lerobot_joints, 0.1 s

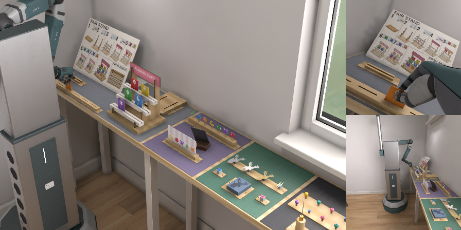R joints 76 77 132 -82 23, 179 -355 883, 30 -24 -92, -7 -97 23, 0, tips 15 39 124, 16 55 126, 7 44 73. Torso joints 850. Base. Camera -2013 881 2245, 63 -56 -54, -67 -74 -1
{"j1.pos": 75.5, "j2.pos": 76.9, "j3.pos": 131.8, "j4.pos": -81.8, "j5.pos": 23.0, "grip.pos": 0, "thumb_x.pos": 15.1, "thumb_y.pos": 38.7, "thumb_z.pos": 124.3, "index_x.pos": 16.1, "index_y.pos": 54.8, "index_z.pos": 125.7, "middle_x.pos": 6.5, "middle_y.pos": 43.9, "middle_z.pos": 73.0, "t1.pos": 849.8, "forward.pos": 0.0, "left.pos": 0.0, "turn_left.pos": 0.0}

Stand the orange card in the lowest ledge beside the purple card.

{"j1.pos": 75.5, "j2.pos": 76.7, "j3.pos": 132.0, "j4.pos": -81.8, "j5.pos": 23.0, "grip.pos": 0, "thumb_x.pos": 15.2, "thumb_y.pos": 40.3, "thumb_z.pos": 123.8, "index_x.pos": 16.3, "index_y.pos": 52.6, "index_z.pos": 124.8, "middle_x.pos": 6.5, "middle_y.pos": 43.9, "middle_z.pos": 71.9, "t1.pos": 849.8, "forward.pos": -0.1, "left.pos": 0.0, "turn_left.pos": 0.0}
